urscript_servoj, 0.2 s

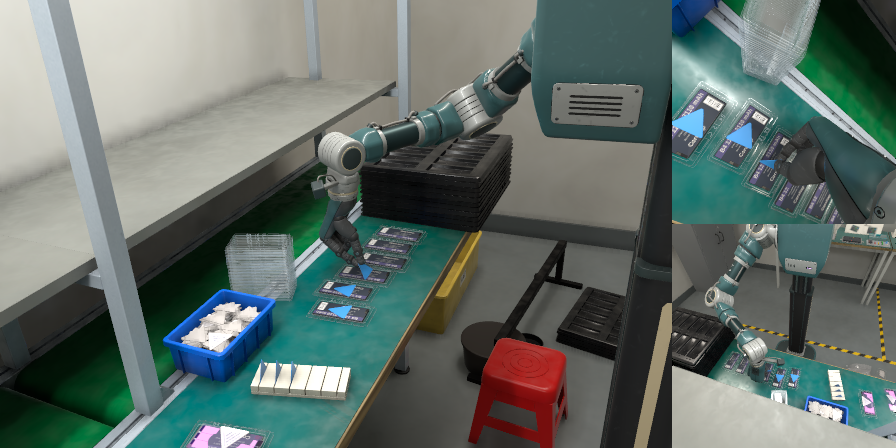R joints 43 28 -68 92 47 -88 58, 440 -44 37, -58 -2 -82, 82 -3 -57, 0, tips 15 41 124, 16 53 126, 6 45 65, -10 42 58, -22 41 52. Torso joints 754. Base. Camera 9 900 598, 41 -81 -42, -90 -42 -6
servoj([0.7520, 0.4917, -1.1888, 1.6078, 0.8208, -1.5375, 1.0075])
rq_move(255)
set_thumb([0.015, 0.041, 0.124])
set_index([0.016, 0.053, 0.126])
set_middle([0.006, 0.045, 0.065])
set_ring([-0.010, 0.042, 0.058])
set_little([-0.022, 0.041, 0.052])
set_torso([0.754])
set_base([0.000, 0.000, 0.0000])

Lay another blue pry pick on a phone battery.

servoj([0.7484, 0.4939, -1.1864, 1.6057, 0.8203, -1.5345, 1.0117])
set_thumb([0.016, 0.048, 0.122])
set_index([0.018, 0.046, 0.123])
set_ring([-0.010, 0.042, 0.057])
set_little([-0.021, 0.041, 0.052])
